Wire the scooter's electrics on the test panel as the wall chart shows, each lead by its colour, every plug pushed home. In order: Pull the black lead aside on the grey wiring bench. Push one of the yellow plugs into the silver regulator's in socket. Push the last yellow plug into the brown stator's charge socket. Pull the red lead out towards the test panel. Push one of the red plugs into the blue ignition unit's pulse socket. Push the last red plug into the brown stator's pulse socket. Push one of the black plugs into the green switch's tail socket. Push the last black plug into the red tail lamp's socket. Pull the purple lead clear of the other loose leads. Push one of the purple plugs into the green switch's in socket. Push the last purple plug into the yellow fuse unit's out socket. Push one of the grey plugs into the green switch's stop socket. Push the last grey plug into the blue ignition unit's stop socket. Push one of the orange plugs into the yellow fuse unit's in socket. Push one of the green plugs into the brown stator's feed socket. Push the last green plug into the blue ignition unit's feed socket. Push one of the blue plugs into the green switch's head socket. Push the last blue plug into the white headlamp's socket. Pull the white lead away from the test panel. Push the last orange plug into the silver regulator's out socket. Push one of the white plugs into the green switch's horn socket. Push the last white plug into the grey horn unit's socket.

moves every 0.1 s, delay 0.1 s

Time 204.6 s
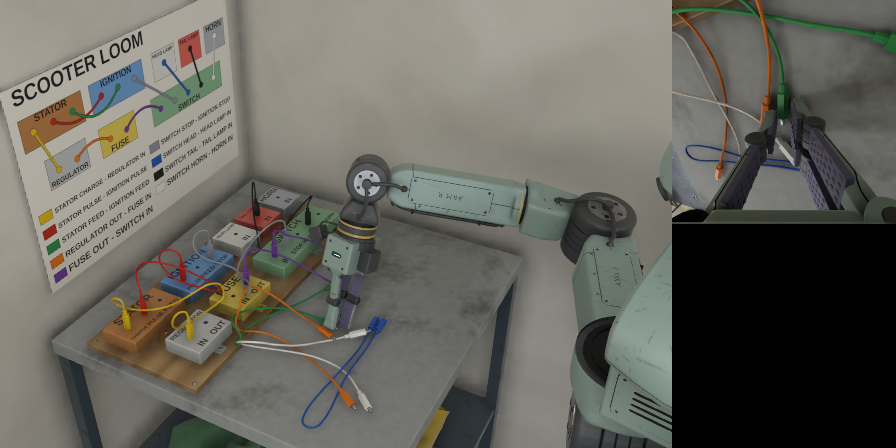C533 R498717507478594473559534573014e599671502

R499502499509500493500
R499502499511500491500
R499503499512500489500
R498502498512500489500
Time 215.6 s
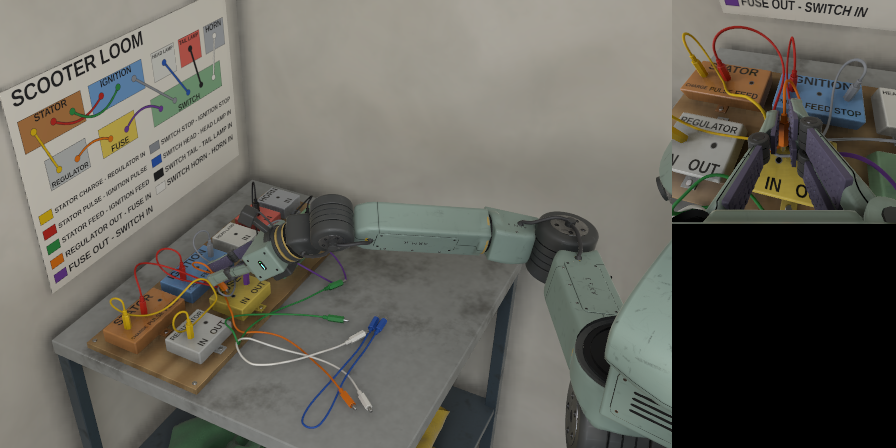C533 R448703520422557526532500595009e587680504

R486500514500514500500
R488503511501509500500
R492506508501504500500
hold
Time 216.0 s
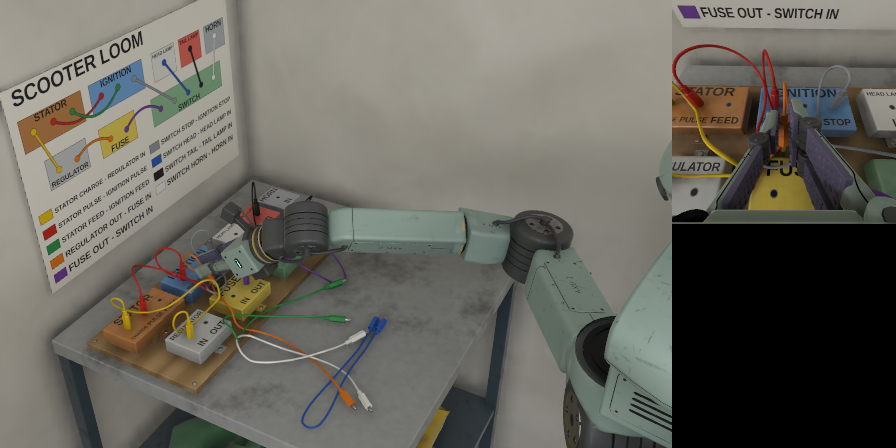C533 R443704525428558539548500588009e577680504

R500501500
R502496497
R505493495
R511494490
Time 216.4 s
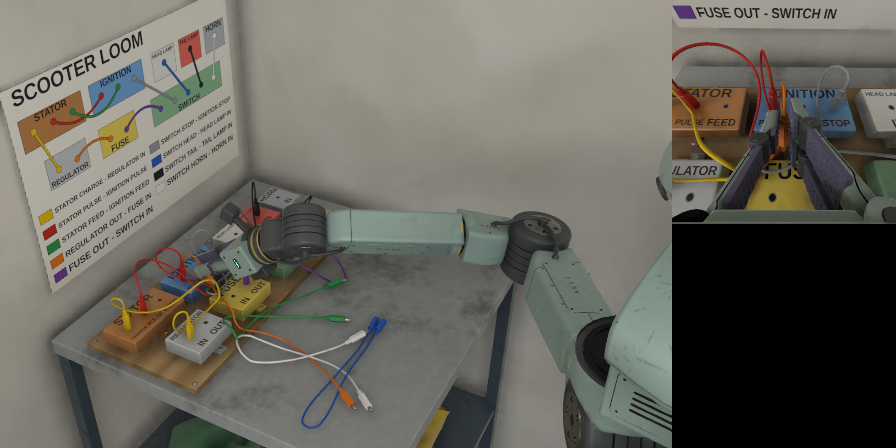C533 R443703525428557540548500588009e577680504

R516498486
R518500485
R516499486e516497500
R510499491
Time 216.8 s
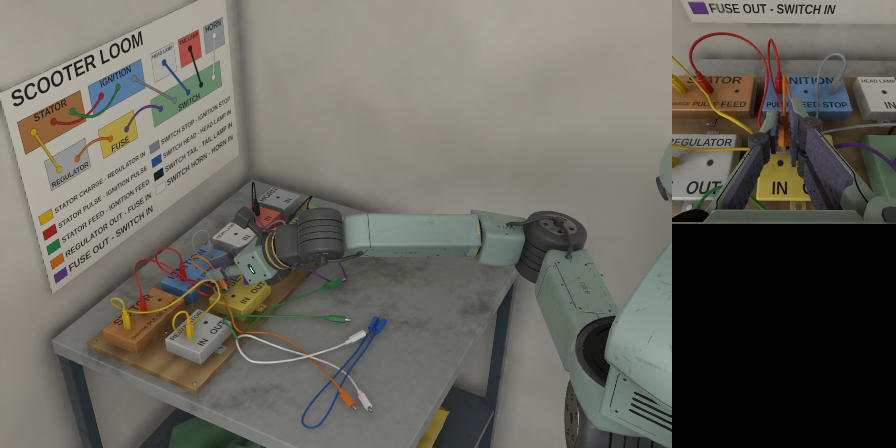C533 R450702519428557540548500588009e582680504

hold
hold
hold
R498500502
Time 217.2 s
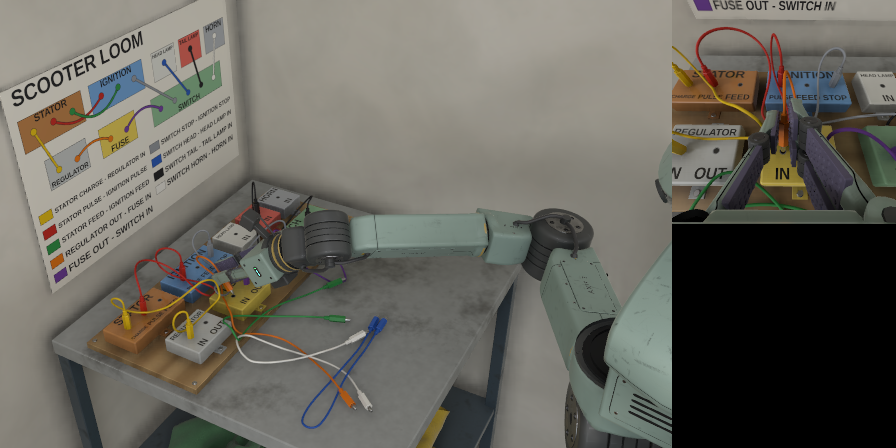C533 R452702518428557540548500588009e585679504

R496500503
R498502501
R501504499
R503505498
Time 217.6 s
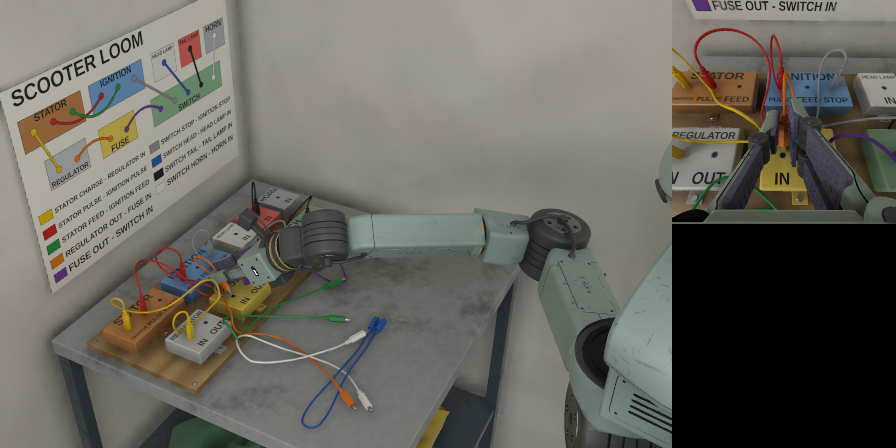C533 R451703518428558540548500588009e584679504

R504505498
R504507498
R504507498
R506507497
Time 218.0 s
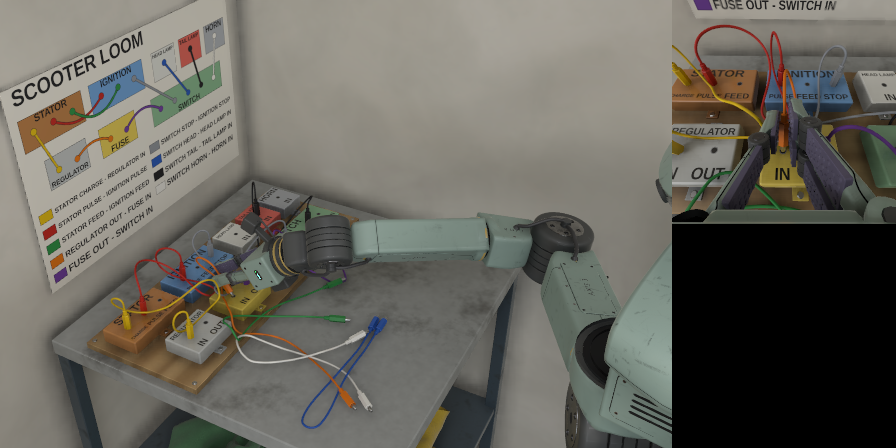C533 R452703518427556540548500588009e585681504

R508507496
R509506495
R510507495
R509508495
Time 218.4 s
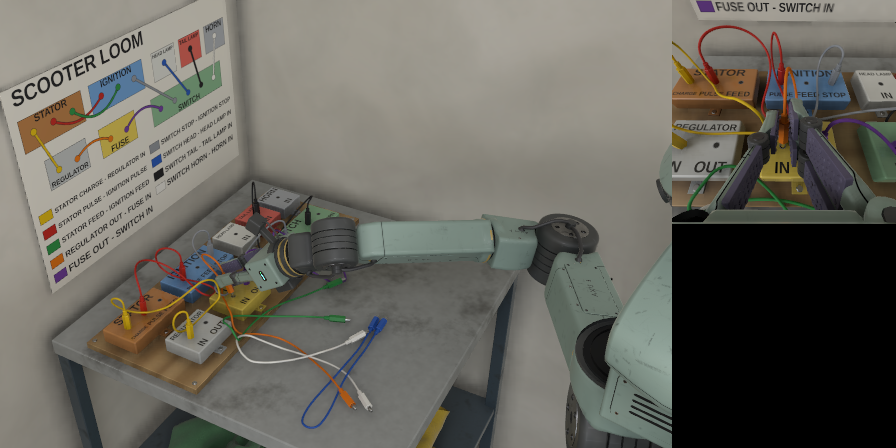C533 R454703517427555540548500588010e587681504

R508507496
R503507499
R500508501
R499511501
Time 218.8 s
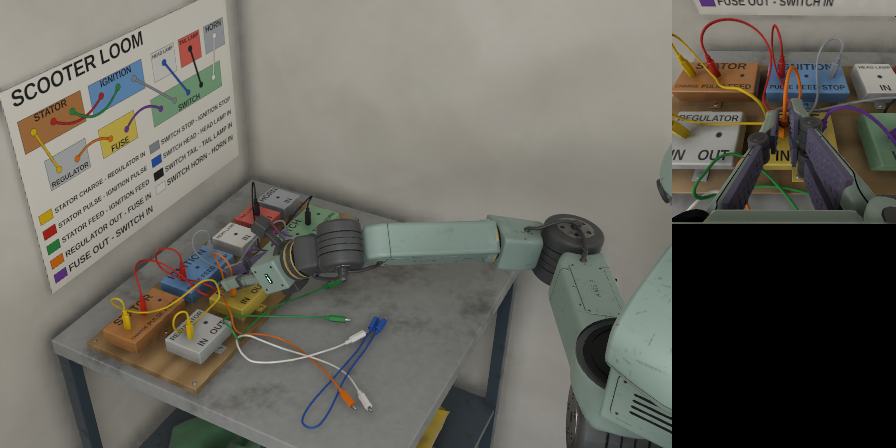C533 R456703516427556540548500588009e589682504

R499514501
R499516501
R500514501
R499516501
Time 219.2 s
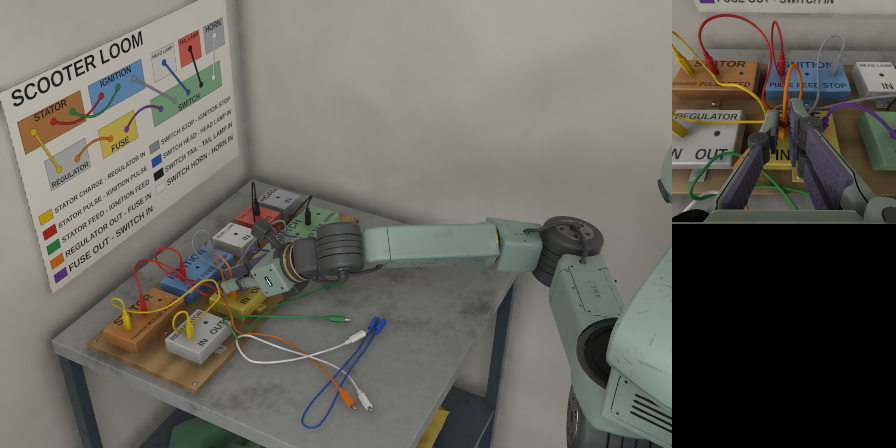C533 R456705516427556540548499588009e589682504

R499517501
R499518501
hold
hold
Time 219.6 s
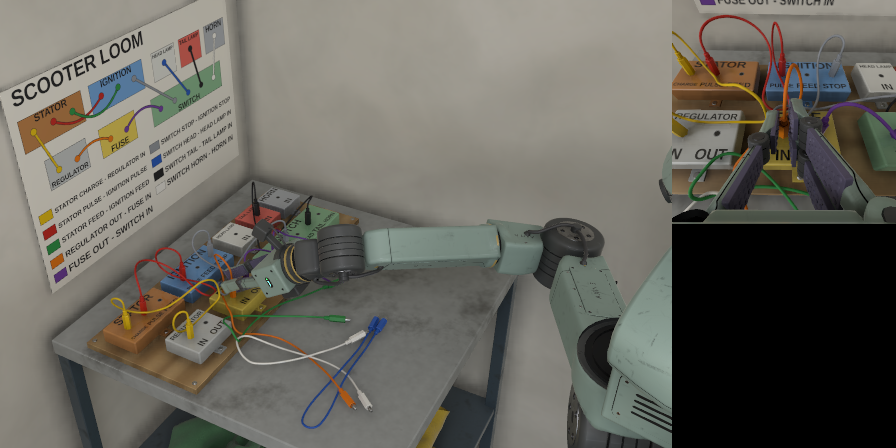C533 R456705516427555540548499588009e589683504

hold
R499509501
R499502501497501497510
R499501501498501498508
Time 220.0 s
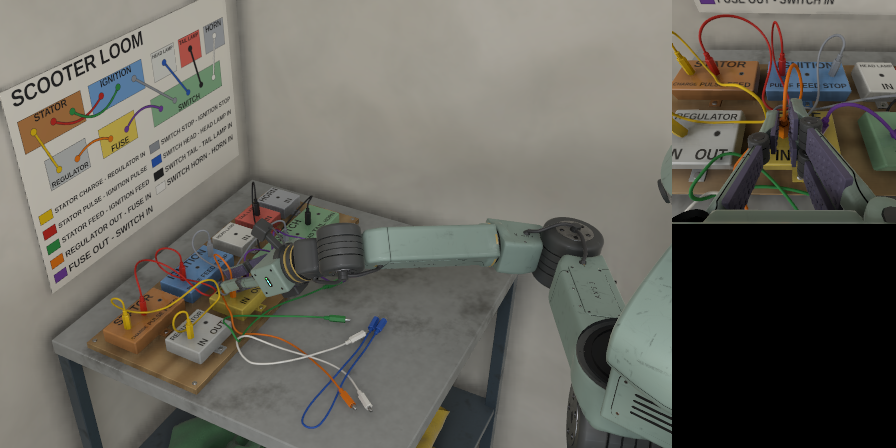C533 R456705516427556540548500588010e589683504

hold
R501498500
hold
R500500500
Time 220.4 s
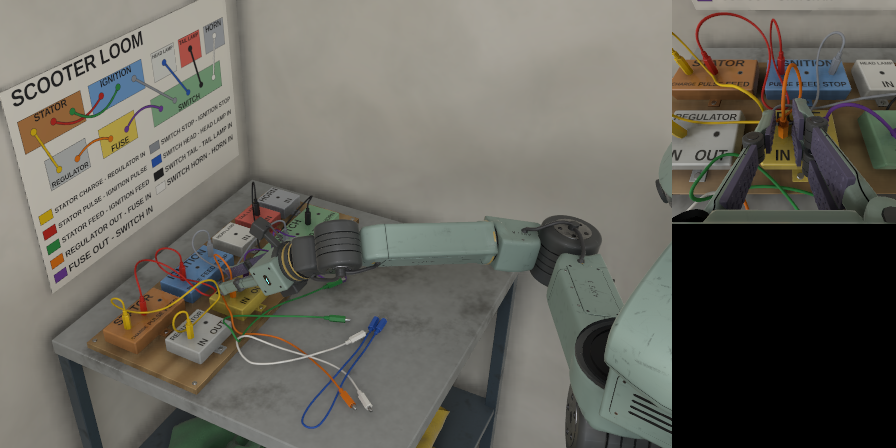C533 R456705516428557540549500587017e588682504

hold
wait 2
R509490495499499497500
R518480490498497493500
R521475489496496489500e508463498
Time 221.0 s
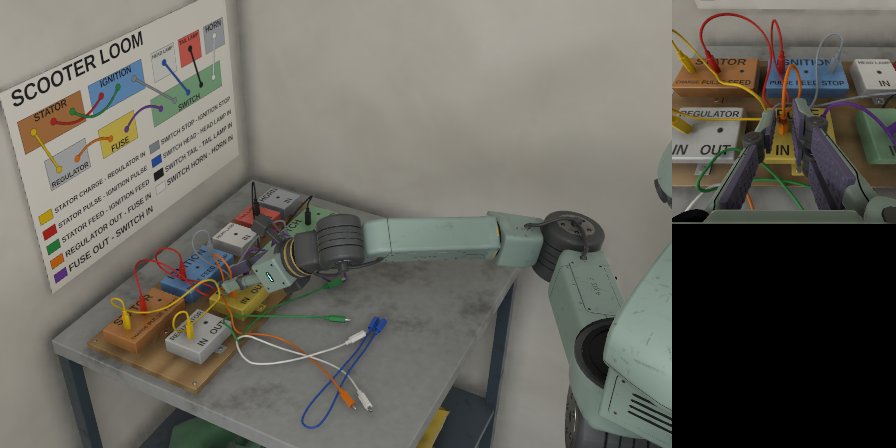C533 R458702514430560539548499588017e589680504

R519476490494495485500
R520480492494494483500
R522485493494494482500
R524493495494494483500
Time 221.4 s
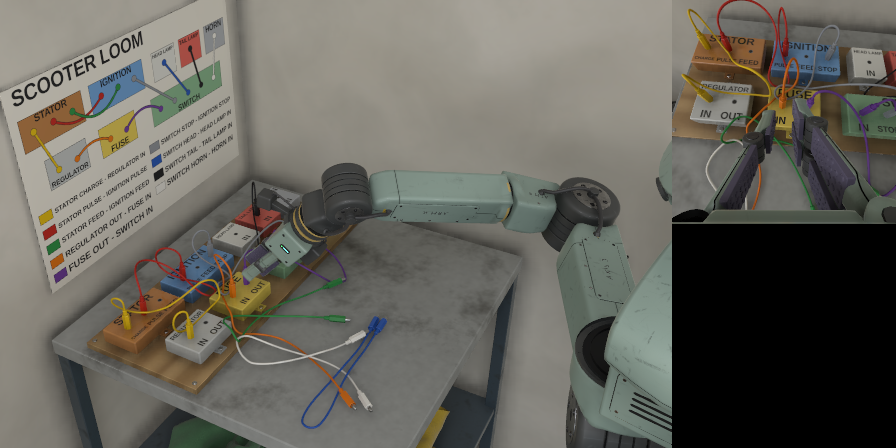C533 R467692511442576529540496591017e591665502

R525501497493493483500
R526507500493494482500
R525510501494494482500
R524513501494494482500
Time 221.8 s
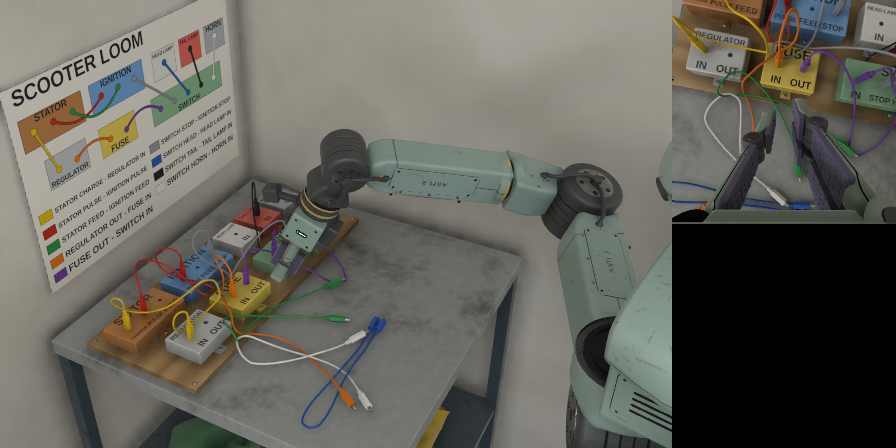C533 R478693510462591517531496595017e590658501

R524514501494494482500
R523516502494494482500
R522518502494494483500
R521522501494494483500
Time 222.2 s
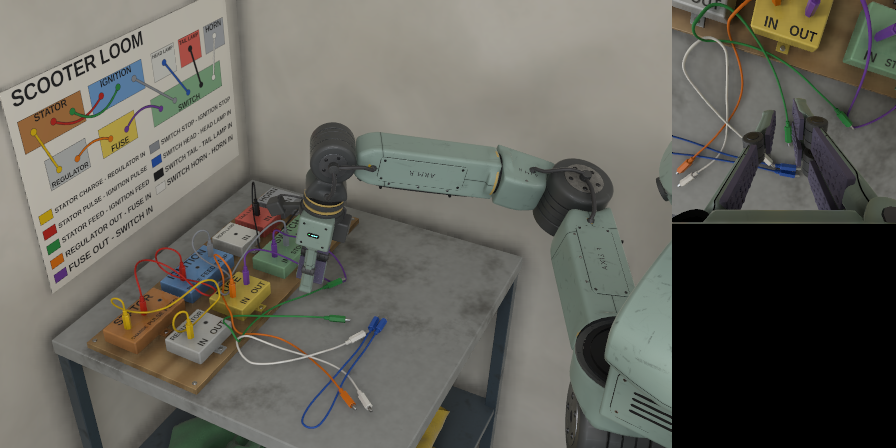C533 R488699511486599506521497598017e586656501

R518526501495495485500
R511525500497497490500
R505521501
R502512500
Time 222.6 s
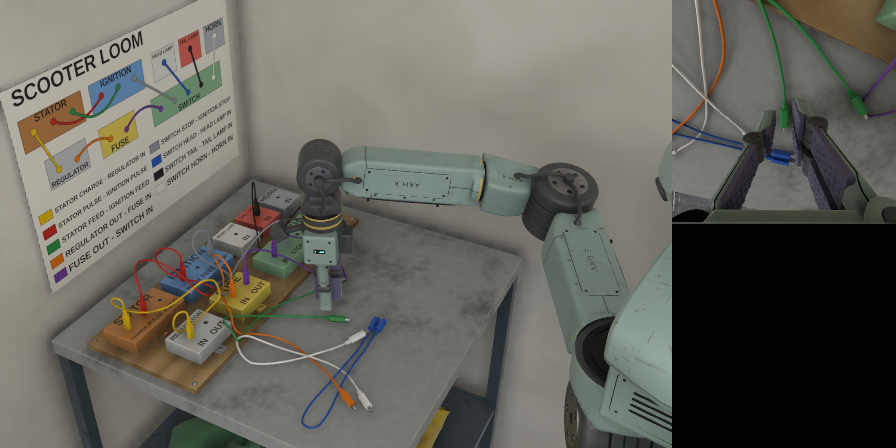C533 R495710511504600500515500599017e582658502

hold
hold
hold
R500506501
R499511501
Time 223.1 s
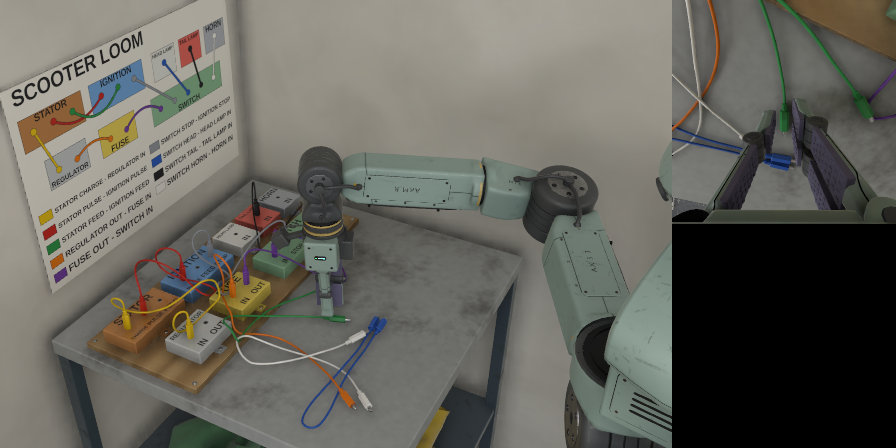C533 R495712511504600500515500599017e583659502

R499512500
R500510500
R500508500
R500506500
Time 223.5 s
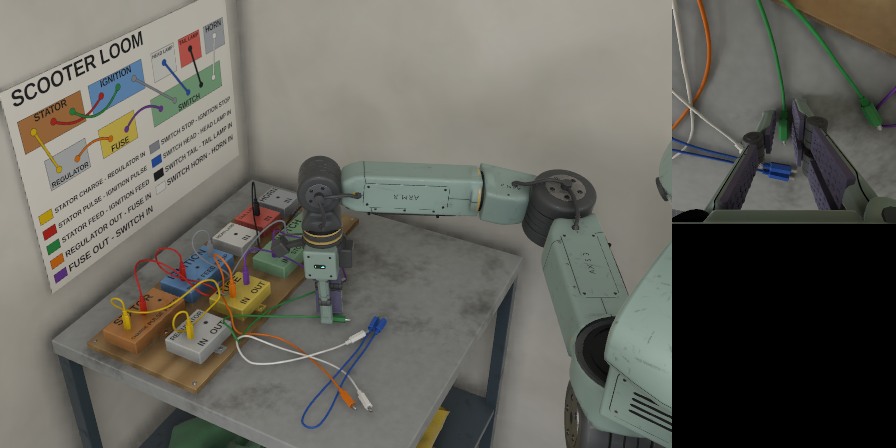C533 R495716511504600500515500599017e583661502

hold
hold
R500501500499500500483
hold
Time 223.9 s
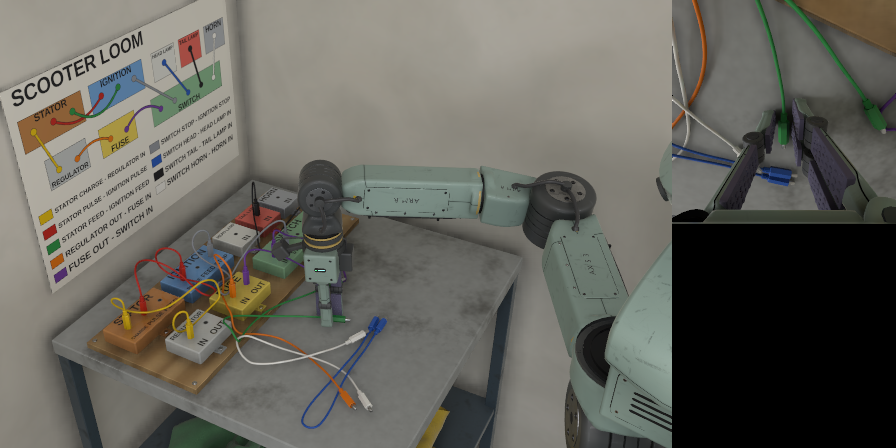C533 R495717511503600500515499599017e583662502

hold
hold
hold
hold
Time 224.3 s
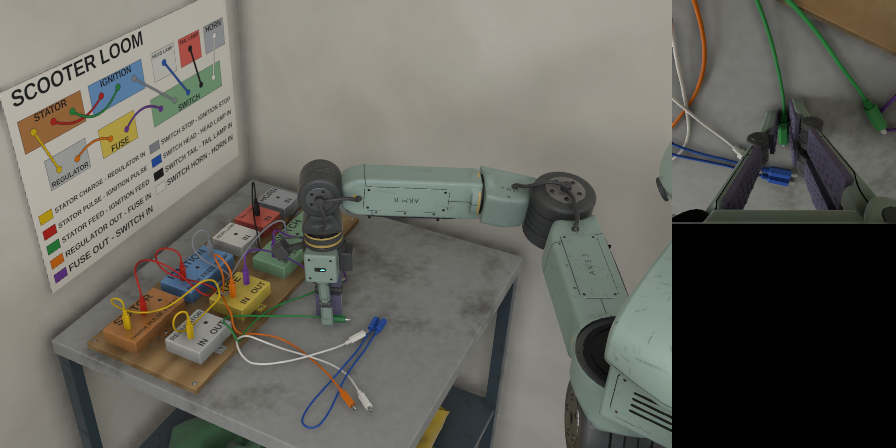C533 R495718511504600499515500599011e583662503

hold
hold
R494487500501500502500
R487472501501500504500
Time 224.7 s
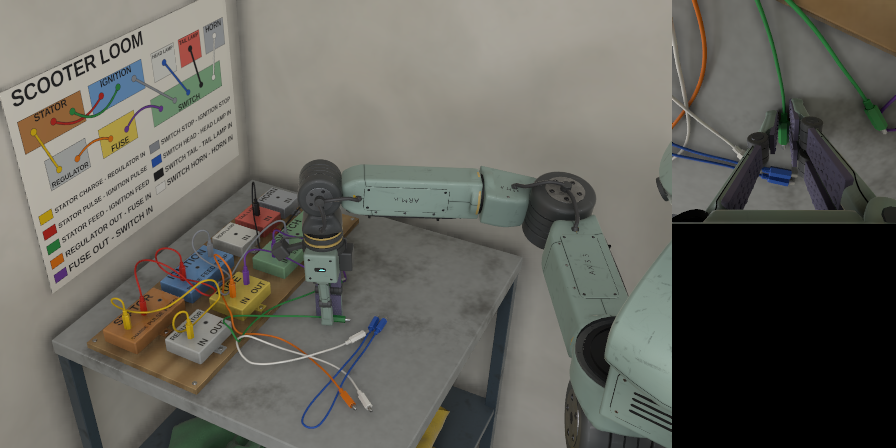C533 R495718511504600499515500599010e583662503

R479463501501500508500
R472460502502500512500
R467461502503500515500
R463463502503500516500
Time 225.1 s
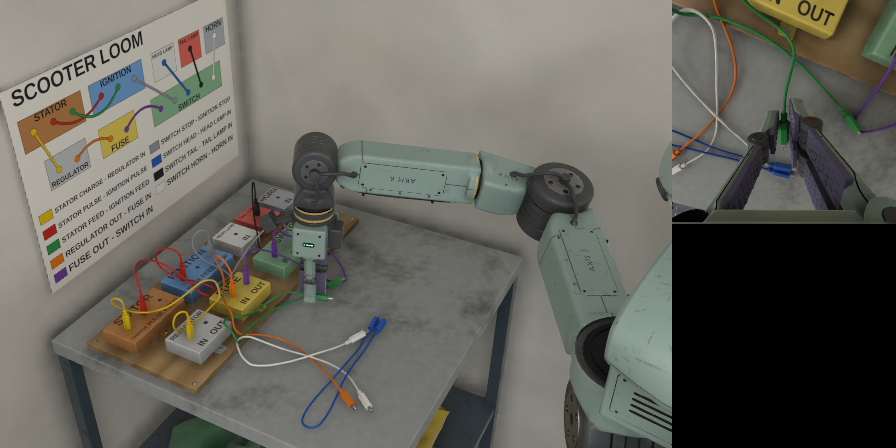C533 R486703512492600501515500599010e580657501

R460465502503500517500
R459467503503500517500
R458471503503500518500
R456477503503500518500
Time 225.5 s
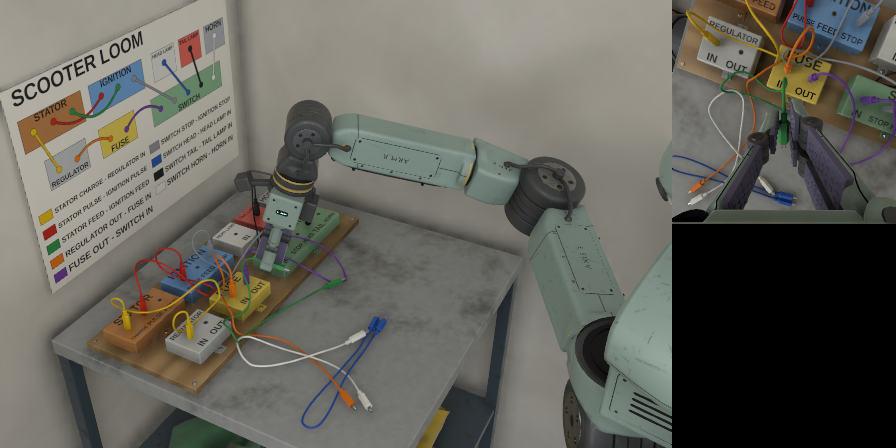C533 R469687512468595505515500599010e575654501

R454483503503501518500
R453489503503501519500e487515502
R451493502503500519500e485519502
R450497503503500519500e483519501
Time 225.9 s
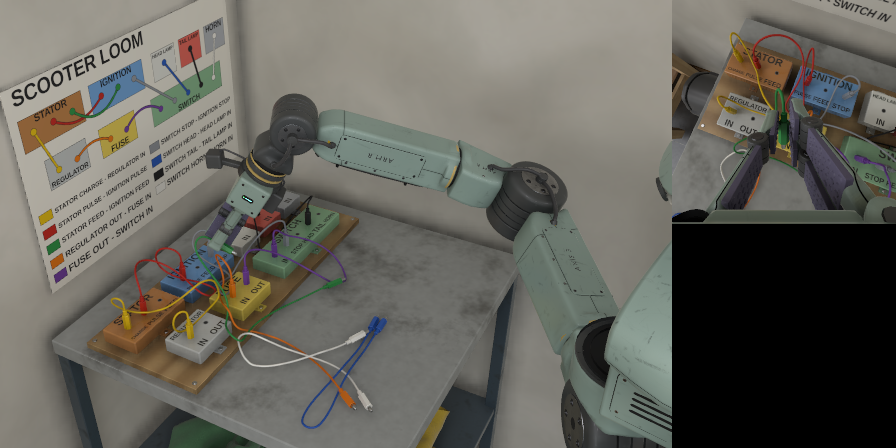C533 R450679513445583508515500599010e569658501

R449502503503501518500e481521500
R451508503503501517500
R460522502503500515500
R472536502503500511500
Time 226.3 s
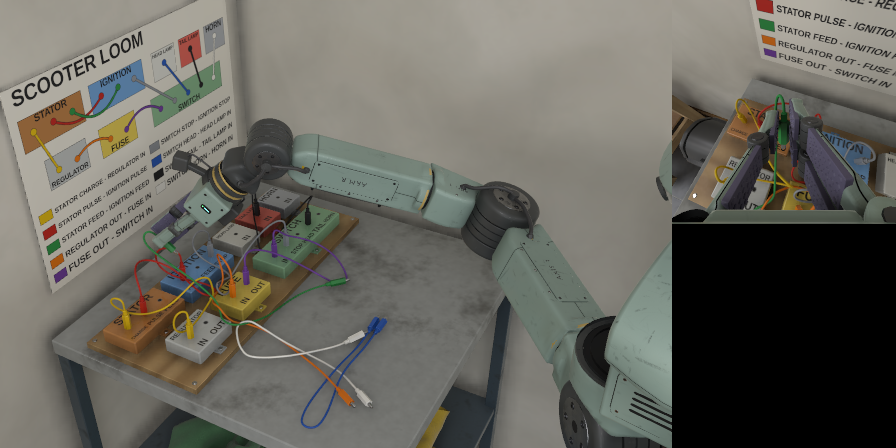C533 R428679514426566511515501599010e559666500

R486541501501500507500
R495539500
R500531500
R500522500
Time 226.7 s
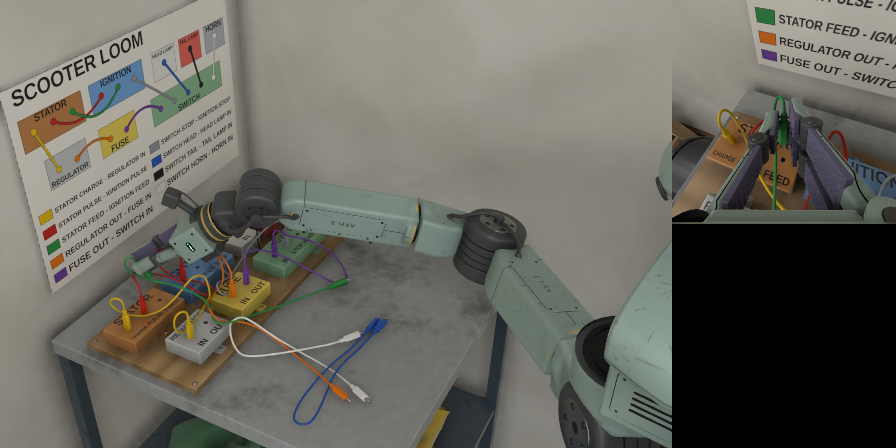C533 R420695515419557512515500599010e558678501

R500512500
hold
R501501500
hold
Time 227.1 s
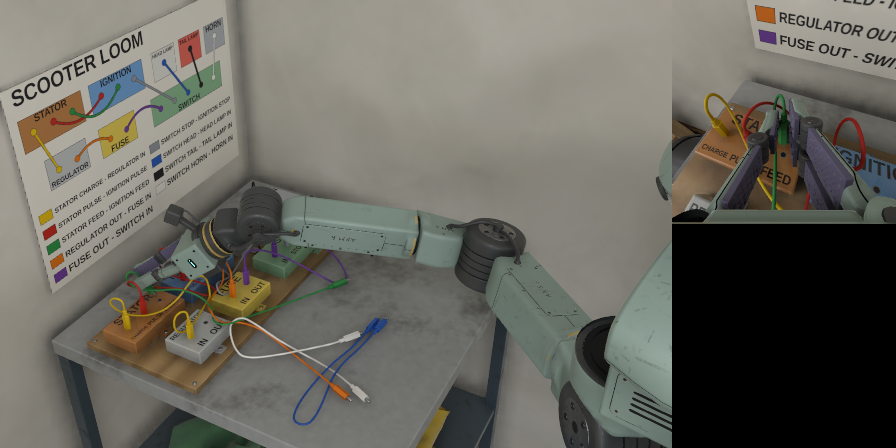C533 R420701515419557512515500599010e558681501

hold
hold
hold
R501503500
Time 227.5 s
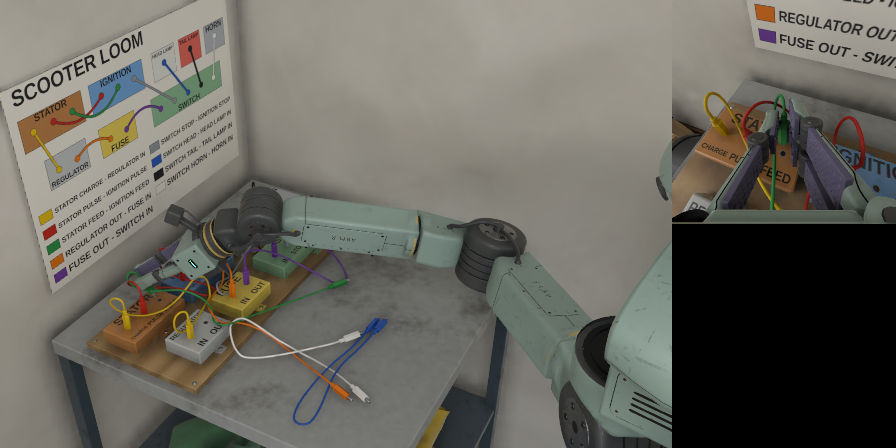C533 R420701515419557512515500599010e559681501

R502506499
R503507499
R503506499
R503506499
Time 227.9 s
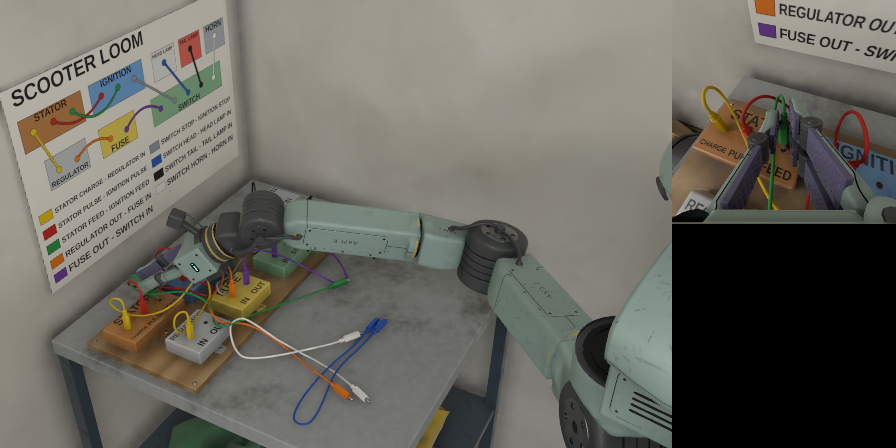C533 R421703514419557512515500599010e560682501

R505507499
R506507499
R508507499
R510507499
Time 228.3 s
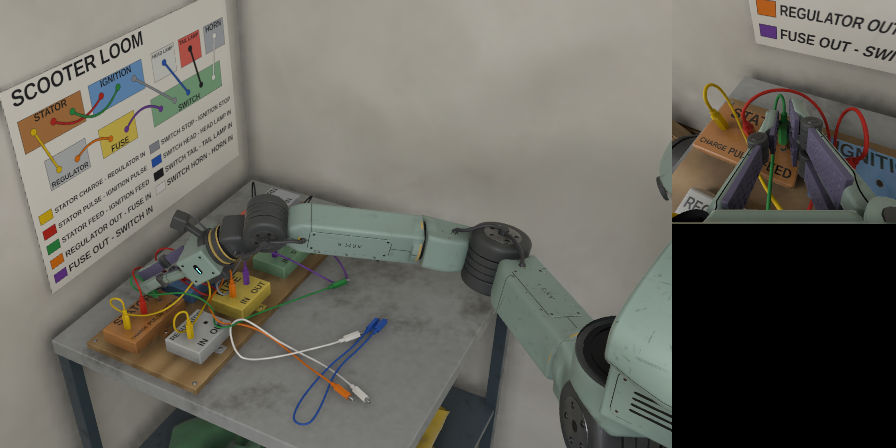C533 R421703514417555513515500599010e561683501

R510507498
R510507498
R507505499
R504506500
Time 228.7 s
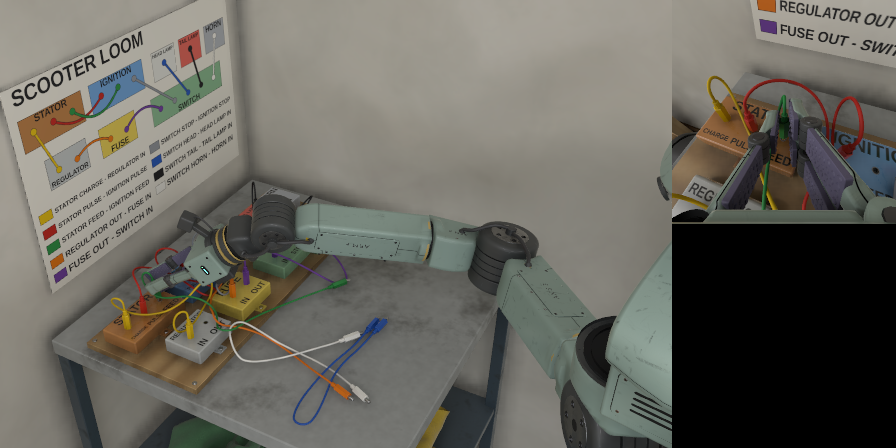C533 R425703514418555513515500599009e564683502

R500507500
R500510500
R500513500
R500515500
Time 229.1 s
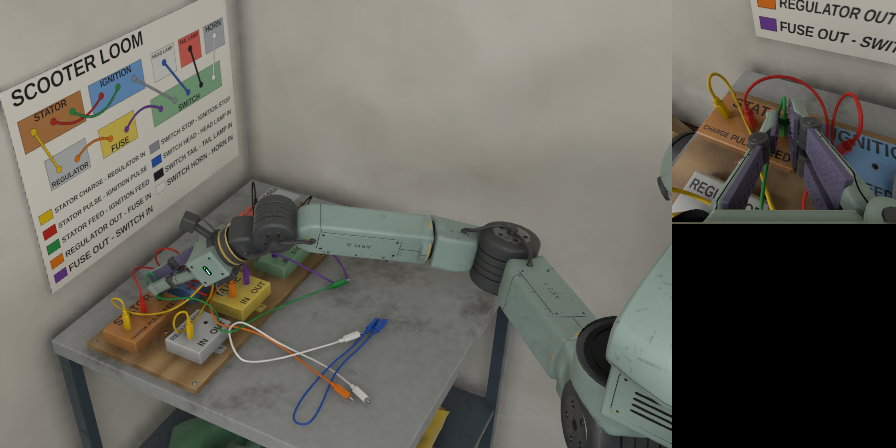C533 R425703514418556513515500599009e564684502

R500516500
R500514500
R499515500
hold
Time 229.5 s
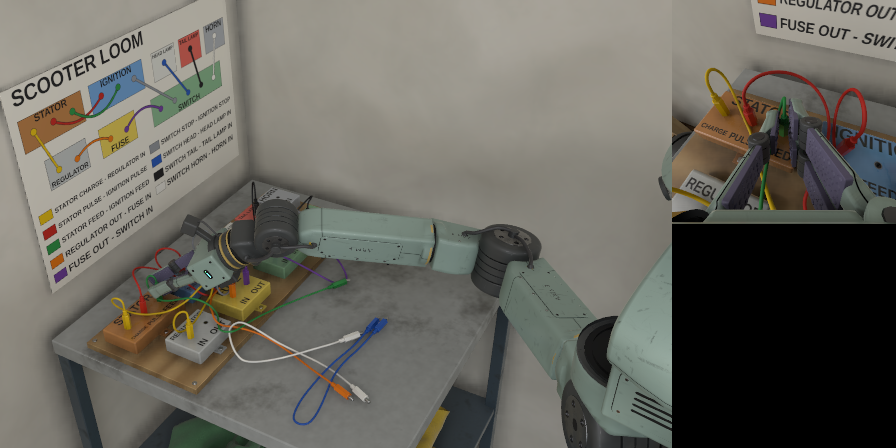C533 R425705514417555513515500599009e565685502

R499515501
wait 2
R499508500
R499502500499501496510
R499501500500500497508
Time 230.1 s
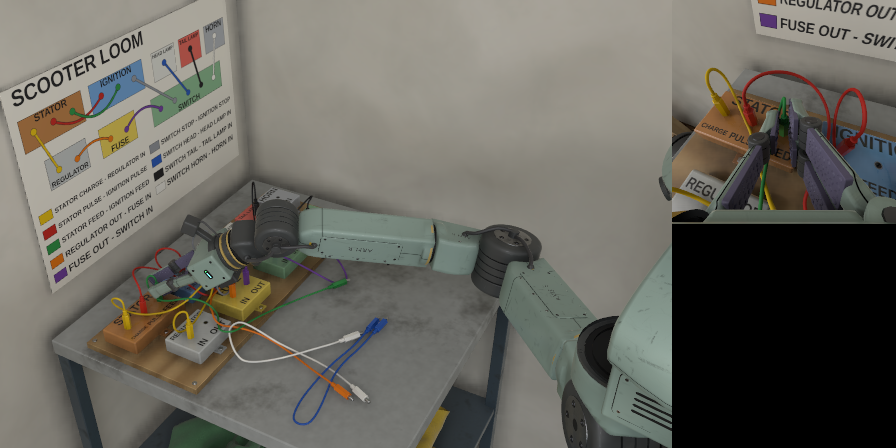C533 R425705514418555513515500599009e565685502

R499499501500500499500
R500498501
hold
hold
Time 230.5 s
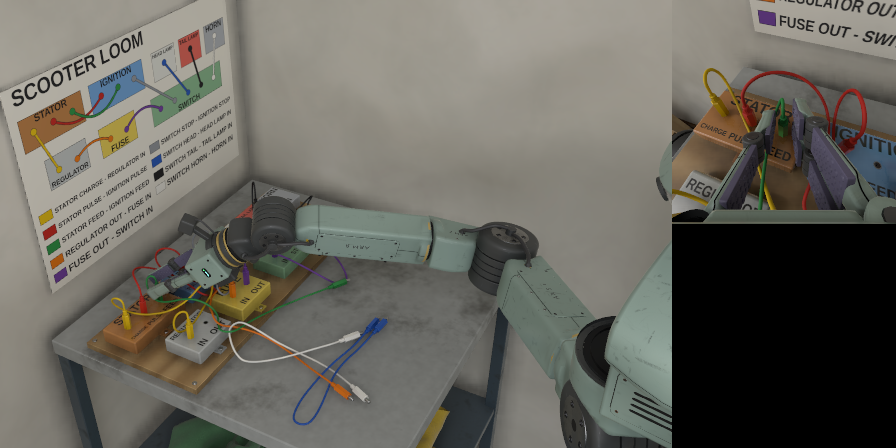C533 R425705514419557513516500599017e564683502

R511489498500500499500
R522477496500498498500
R527465496501494494500
R527460498502491490500
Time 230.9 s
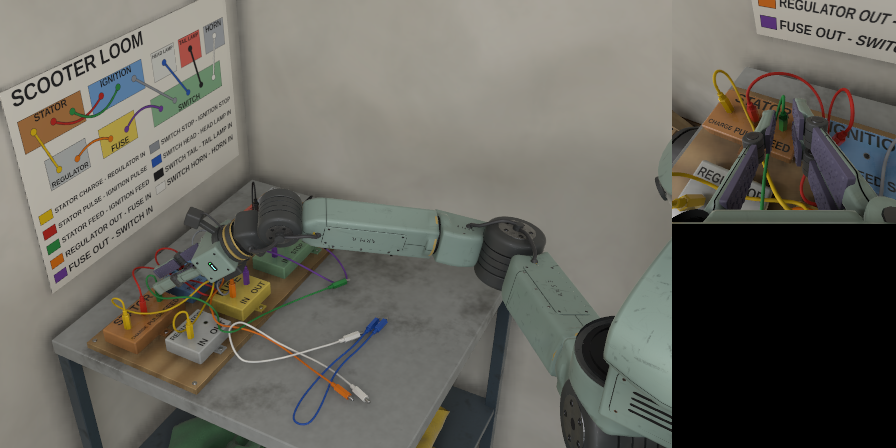C533 R430700513420558512515500599017e568681503

R531463501502489488500
R537469504502487487500
R542479509502487486500
R543489512502487486500
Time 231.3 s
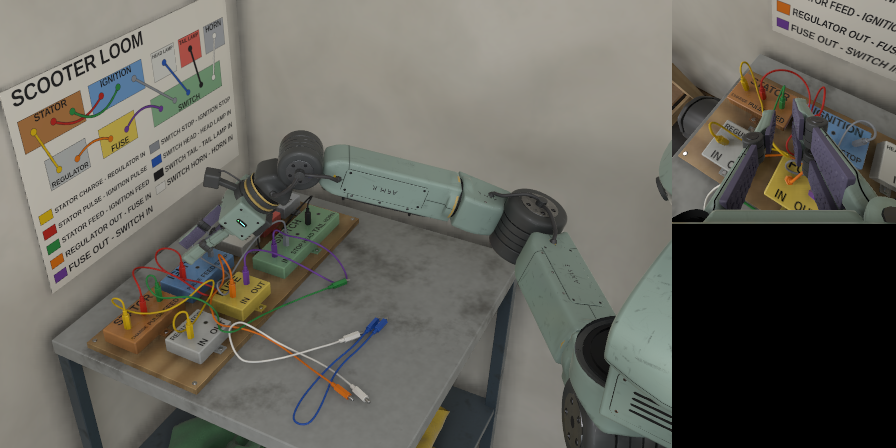C533 R444684514429570503499495600017e573668503

R543496513502487486500
R543500514503487486500
R544505514503487486500
R543510514502487486500
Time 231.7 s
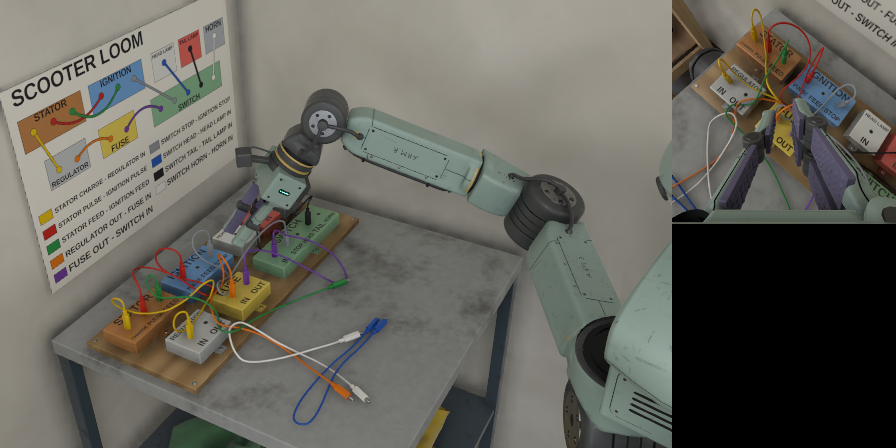C533 R462681519445583494479493597017e578663503

R541517514502487486500
R540524513502487486500
R536532512502487486500
R531538511502488486500
